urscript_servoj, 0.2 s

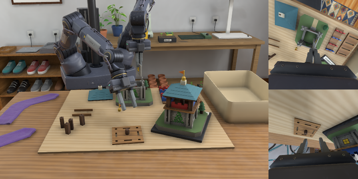R joints -17 61 -3 57 -33 34 24, 743 -45 110, 58 9 -81, -16 99 0, 41. L joints -15 34 9 79 -25 76 26, 509 96 208, 0 0 -100, 9 100 0, 5. Torso joints 489. Base. Camera 1653 -374 588, -86 33 -38, 37 93 -2
servoj([-0.2920, 1.0681, -0.0539, 0.9952, -0.5741, 0.5932, 0.4111]) # right
rq_move(160) # right
servoj([-0.2626, 0.5994, 0.1591, 1.3810, -0.4278, 1.3287, 0.4512]) # left
rq_move(244) # left
set_torso([0.489])
set_base([0.000, 0.000, 0.0000])

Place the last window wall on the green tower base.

servoj([-0.1760, 1.1559, 0.0308, 0.8595, -0.5609, 0.5594, 0.2441]) # right
servoj([-0.3088, 0.6110, 0.2366, 1.4085, -0.4537, 1.3397, 0.4053]) # left
rq_move(255) # left
set_base([0.000, 0.000, -0.0003])
